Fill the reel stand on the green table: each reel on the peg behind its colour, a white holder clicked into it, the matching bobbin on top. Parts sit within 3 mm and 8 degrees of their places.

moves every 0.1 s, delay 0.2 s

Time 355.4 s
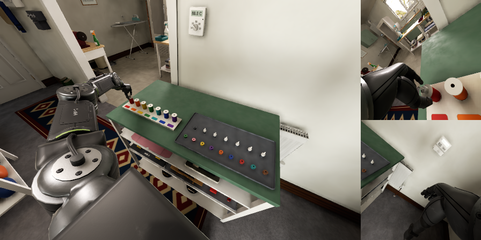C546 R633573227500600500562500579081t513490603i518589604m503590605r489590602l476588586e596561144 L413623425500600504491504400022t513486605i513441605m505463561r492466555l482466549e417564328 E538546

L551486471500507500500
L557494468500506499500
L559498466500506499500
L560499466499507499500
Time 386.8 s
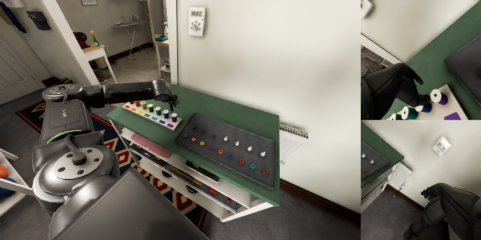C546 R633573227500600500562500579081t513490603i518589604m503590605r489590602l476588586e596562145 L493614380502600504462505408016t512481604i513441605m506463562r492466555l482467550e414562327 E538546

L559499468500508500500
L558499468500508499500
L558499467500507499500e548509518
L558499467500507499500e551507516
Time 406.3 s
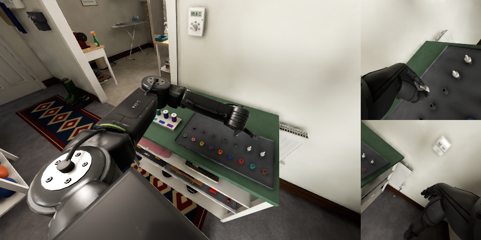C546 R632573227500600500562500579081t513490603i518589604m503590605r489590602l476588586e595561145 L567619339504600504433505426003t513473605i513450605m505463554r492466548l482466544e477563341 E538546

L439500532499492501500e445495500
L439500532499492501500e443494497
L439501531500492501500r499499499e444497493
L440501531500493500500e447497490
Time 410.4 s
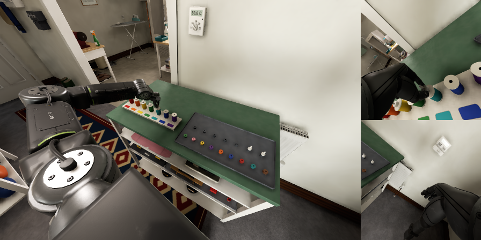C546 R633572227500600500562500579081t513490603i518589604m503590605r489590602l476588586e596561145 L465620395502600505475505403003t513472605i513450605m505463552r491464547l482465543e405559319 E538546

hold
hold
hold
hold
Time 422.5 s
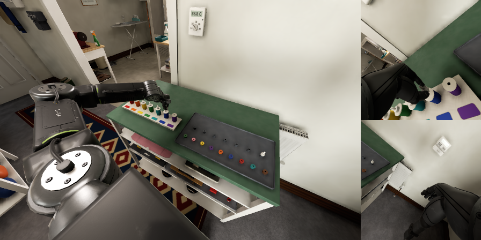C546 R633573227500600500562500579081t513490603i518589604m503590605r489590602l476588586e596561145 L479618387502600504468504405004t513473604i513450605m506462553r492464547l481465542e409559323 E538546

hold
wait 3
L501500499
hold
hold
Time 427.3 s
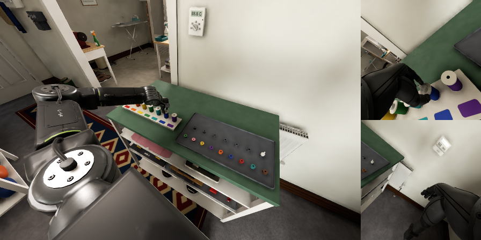C546 R633573227500600500562500579081t513490603i518589604m503590605r489590602l476588586e596561145 L478624388502600504468505405015t513480604i513442605m506463562r492466555l482467550e409560323 E538546

L537475479500506500500
L549484473500507500500
L556493469500507500500e525498521
L558498468500508500500e531497524
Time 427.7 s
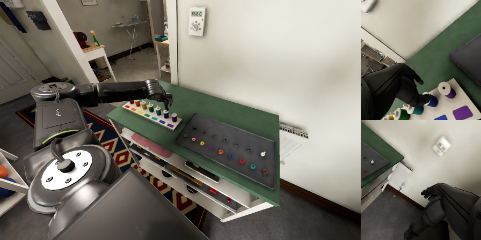C546 R633573227500600500562500579081t513490603i518589604m503590605r489590602l476588586e596561145 L486615383502600504463505407015t513480605i513441605m506463562r492466555l482467550e410559323 E538546

L558499467500508500500
L558499467500508500500
L558499467500507499500
L559499467500507499500
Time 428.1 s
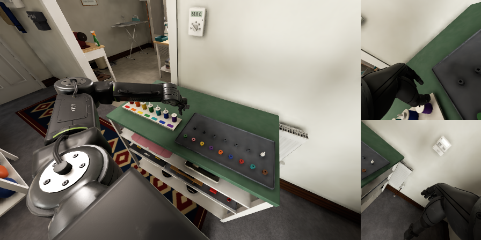C546 R633573227500600500562500579081t513490603i518589604m503590605r489590602l476588586e596561145 L506614372502600504454505411015t513480605i513441605m506463562r492466555l482467550e419558331 E538546

L558500467500508499500e550499520
L558499467500508500500e553500517
L558499468500508500500e555501514
L558498467500507500500e556503511
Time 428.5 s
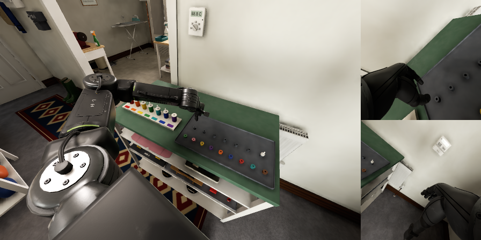C546 R633573227500600500562500579081t513490603i518589604m503590605r489590602l476588586e596561145 L526614361503600504447505415015t513480605i513441605m506463562r492466555l482467550e435559338 E538546

L558499468500507499500e558502507
L558499467500508499500e557501504
L558499468500508499500e557500500
L558499468500508499500
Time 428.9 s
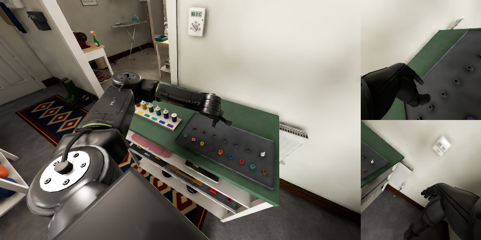C546 R633573227500600500562500579081t513490603i518589604m503590605r489590602l476588586e595561145 L546614350502600504440505420015t513480605i513441605m506463562r492466555l482467550e454560342 E538546

L558498468500507499500
L557499467500507499500
L557499467500508499500e556504484
L557499468500508499500e556502480
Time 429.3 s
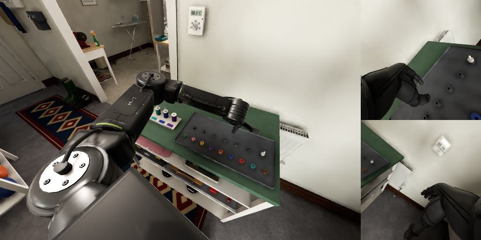C546 R633572227500600500562500579081t513490603i518589604m503590605r489590602l476588586e596561145 L564613340503600503433504426015t513480605i513441605m506463562r492466555l482467550e474559341 E538546

L557501468500508499500e555503476
L557504469500507499500e554504472
L547515473500507499500e545512473
L534528481501507499500e531518478
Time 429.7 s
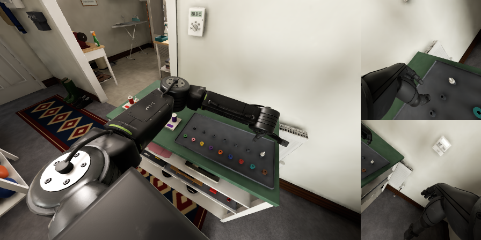C546 R632573227500600500562500579081t513490603i518589604m503590605r489590602l476588586e595561145 L587614327503600503426504433015t513480605i513441605m506463562r492466555l482467550e494561335 E538546

L518534489501506499500
L507533497501505499500
L500523500
hold
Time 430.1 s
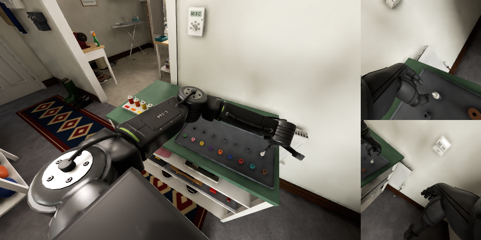C546 R632573227500600500562500579081t513490603i518589604m503590605r489590602l476588586e595561145 L598621321503600503421504438015t513480605i513441605m506463562r492466555l482467550e506565327 E538546

hold
L499500500500500499500
hold
hold
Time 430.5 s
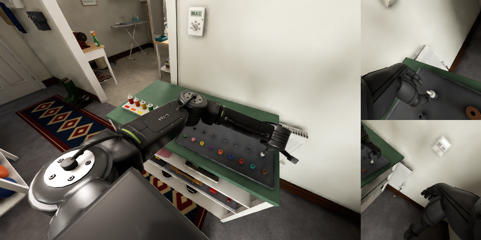C546 R632573227500600500562500579081t513490603i518589604m503590605r489590602l476588586e595561145 L599627321504600503420505440015t513480605i513441605m506463562r492466555l482467550e506569326 E538546

L498505500
L498514500
L498520500
L498521500
L498514499
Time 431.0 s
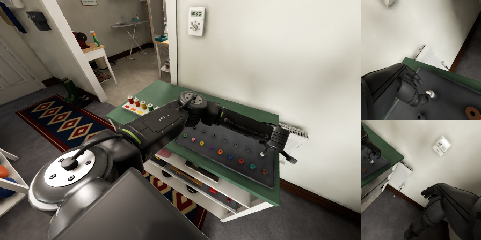C546 R632573227500600500562500579081t513490603i518589604m503590605r489590602l476588586e595561145 L599629321504600503420505440015t513480605i513441605m506463562r492466555l482467550e506570326 E538546

L498508499
hold
hold
hold
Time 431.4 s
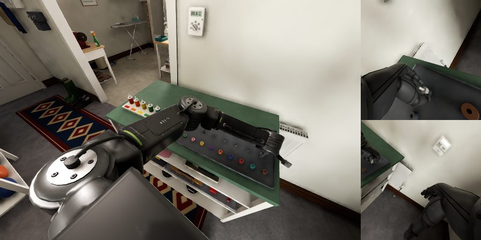C546 R632573227500600500562500579081t513490603i518589604m503590605r489590602l476588586e595561145 L599635320504600503420505440015t513480605i513441605m506463562r492466555l482467550e506574325 E538546

hold
hold
L498499501
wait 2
L498498500
hold
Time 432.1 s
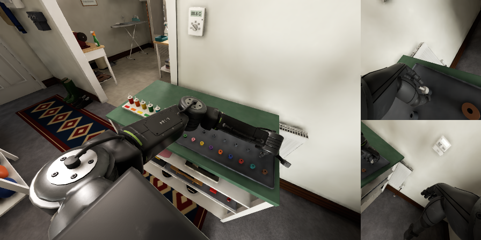C546 R632573227500600500562500579081t513490603i518589604m503590605r489590602l476588586e595561145 L599635321504600503420505440015t513480605i513441605m506463562r492466555l482467550e506574325 E538546

hold
Lt500499500i500502500
Lt500495500i500505500
Li500505500
Lt500495500i500506500
Lt499496500i500506500
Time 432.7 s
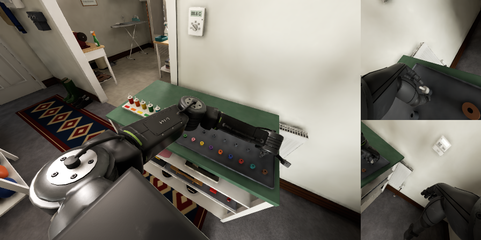C546 R632573227500600500562500579081t513490603i518589604m503590605r489590602l476588586e595561145 L599635321504600503420505440013t513479605i513443606m506463562r492466555l482467550e506574325 E538546

Lt499496500i500506500
Lt500498500i501506500
Lt501496498i501505498
Lt501491497i501509496m500500498r500500498l500500498
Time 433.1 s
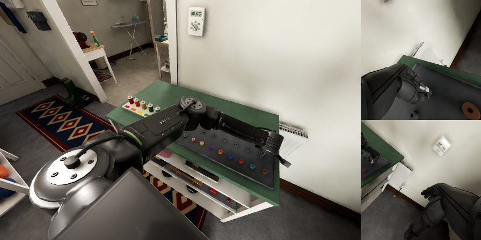C546 R632573227500600500562500579081t513490603i518589604m503590605r489590602l476588586e595561145 L599635321504600503420505440006t512475605i513449606m506463562r492466555l482467550e506574325 E538546

Lt502486496i502511495m500500497
Lt501487496r500500497
L499498499m500500497l501500498
L498495499m500500497r500500498
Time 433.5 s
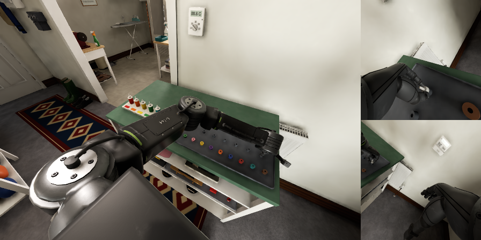C546 R632573227500600500562500579081t513490603i518589604m503590605r489590602l476588586e595561145 L599635321504600503420505440004t513474604i513451605m506463561r492466554l482467549e506574325 E538546

L498492500r500500498l501500498
L498488500
L499481500500499500500m500500497r500500498l500500498e501487502
L499472500500498500500e503483502
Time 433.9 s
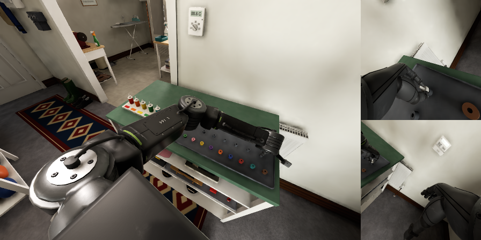C546 R632573227500600500562500579081t513490603i518589604m503590605r489590602l476588586e595561145 L599634321504600503420505440004t513473604i513450605m506463557r492466551l483467547e506573325 E538546

L492465503500496500500i502512496r500500498l500500498e496479507
L482460508500494500500m500500498r499499498e486479513
L467466517499493500500e474481520
L454478524499492500500e463487524
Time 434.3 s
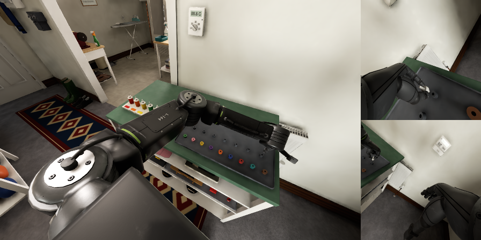C546 R632573227500600500562500579081t513490603i518589604m503590605r489590602l476588586e595561145 L599627321504600503421505439004t513473604i514450605m506463555r492466550l483467545e506568327 E538546

L444490529499492501500e452491526
L440497531500492501500e448494524
L439499532500492501500e447497520
L439500532500492501500t502489497i501512496m500499499r500499499l500499499e444497517
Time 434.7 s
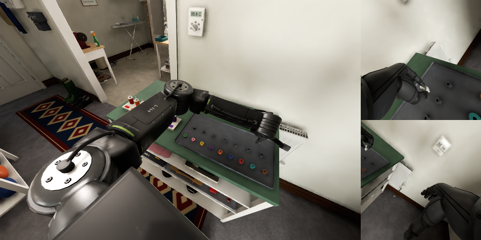C546 R632573227500600500562500579081t513490603i518589604m503590605r489590602l476588586e595561145 L585617328504600503427505432004t513473604i514450605m506463553r491465548l482467544e494563335 E538546

L439500532500492501500e445496513
L439501531500492501500
L439501531499492500500
L439501532499492500500
